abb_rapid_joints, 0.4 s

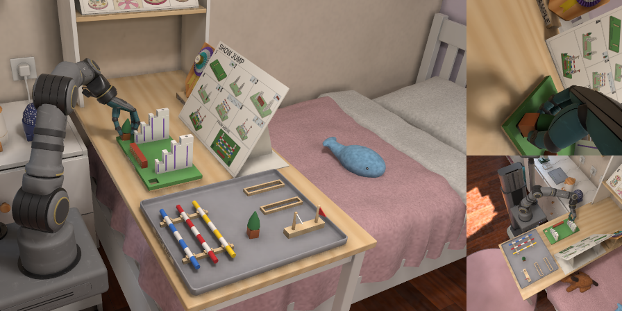R joints -47 22 15 87 -45 77 68, 370 319 46, -7 -36 -93, 100 -3 -7, 19, tips 13 22 104, 20 53 105, 6 54 105. Torso joints 348. Base. Camera -56 -993 796, 46 73 -52, 87 -49 7
MoveAbsJ [-47.2,22.3,15.1,86.8,-45.1,77.0,68.1], vmax, fine, tool0;
g_MoveTo 19.4;
Set_thumb [13.3,21.6,104.2];
Set_index [19.7,53.4,105.1];
Set_middle [6.0,53.8,105.2];
Set_torso [347.7];
Set_base [0.0,0.0,0.0];

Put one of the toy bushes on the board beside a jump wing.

MoveAbsJ [-52.4,25.6,13.8,86.8,-53.5,81.5,72.8], vmax, fine, tool0;
g_MoveTo 4.5;
Set_thumb [14.7,35.0,100.7];
Set_index [18.9,47.1,103.3];
Set_middle [5.0,46.8,102.2];
Set_base [0.1,-0.1,0.0];
